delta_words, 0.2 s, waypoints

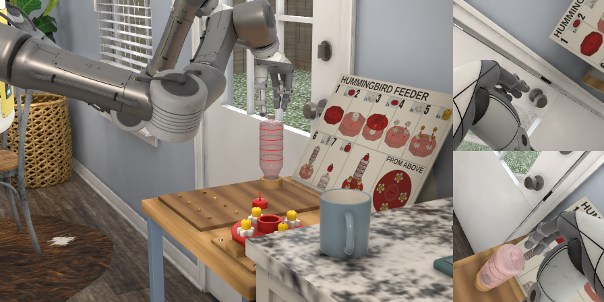R 101 293 1553, 0 100 -1, 52 1 85, 81, tips 11 2 134, 26 99 136, 7 99 135, -11 43 71. L 34 195 1782, 12 95 30, -97 18 -18, 104, tips 9 10 133, 25 -112 135, 6 -113 135, -11 -113 131. Base. Camera 508, 0 25 97, 100 1 0

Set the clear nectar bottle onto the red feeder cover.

R right 3 down 6 away 33 ccw 10 open 1t500500500i500500500m500500500r500500500 L right 0 tipaway 0 B500500500
